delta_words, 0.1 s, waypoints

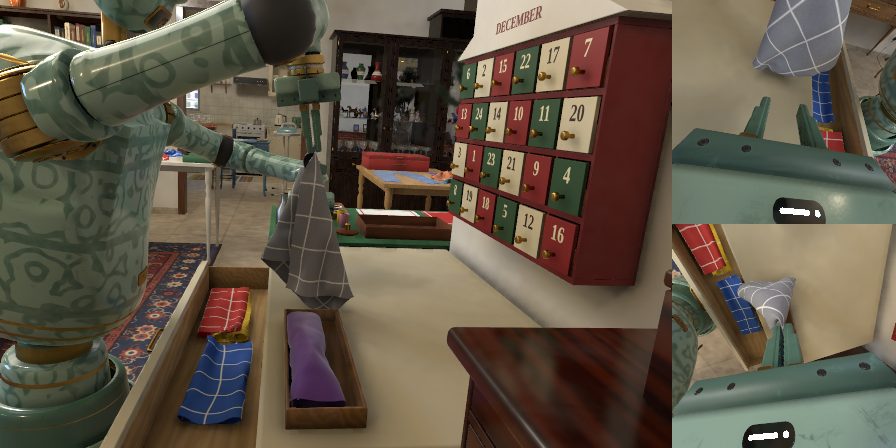R -37 50 875, 16 99 2, 98 -16 7, 3. L -42 258 1070, 7 53 -85, -100 0 -8, 38. Base. Camera 1118, 1 21 98, 100 -6 0

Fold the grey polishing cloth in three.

R right 4 up 31 away 1 tipnear 1 ccw 2 tipright 1 open 2 L left 6 up 8 near 14 tipnear 7 ccw 2 tipright 1 B500499500
